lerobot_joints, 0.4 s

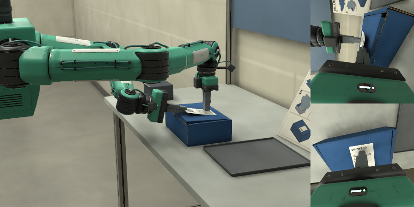R joints 89 20 -92 64 90 -87 46, 736 -126 104, 0 0 -100, -3 -100 0, 0. L joints 79 2 -107 95 1 -91 16, 645 -121 105, 97 -4 -23, -23 2 -97, 0. Torso joints 632. Base. Camera 46 -1727 602, 28 92 -27, 95 -30 -3
{"right_j1.pos": 88.7, "right_j2.pos": 20.1, "right_j3.pos": -91.8, "right_j4.pos": 64.3, "right_j5.pos": 89.8, "right_j6.pos": -87.3, "right_j7.pos": 46.1, "right_grip.pos": 0, "left_j1.pos": 79.3, "left_j2.pos": 1.8, "left_j3.pos": -106.9, "left_j4.pos": 95.4, "left_j5.pos": 1.3, "left_j6.pos": -90.6, "left_j7.pos": 16.1, "left_grip.pos": 0, "t1.pos": 631.9, "forward.pos": 0.0, "left.pos": 0.0, "turn_left.pos": 0.0}

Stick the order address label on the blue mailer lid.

{"right_j1.pos": 87.3, "right_j2.pos": 20.1, "right_j3.pos": -91.9, "right_j4.pos": 64.1, "right_j5.pos": 88.9, "right_j6.pos": -86.2, "right_j7.pos": 46.0, "right_grip.pos": 0, "left_j1.pos": 79.4, "left_j2.pos": 1.8, "left_j3.pos": -106.8, "left_j4.pos": 95.3, "left_j5.pos": 1.9, "left_j6.pos": -90.5, "left_j7.pos": 15.6, "left_grip.pos": 13, "t1.pos": 631.7, "forward.pos": 0.0, "left.pos": 0.1, "turn_left.pos": 0.0}
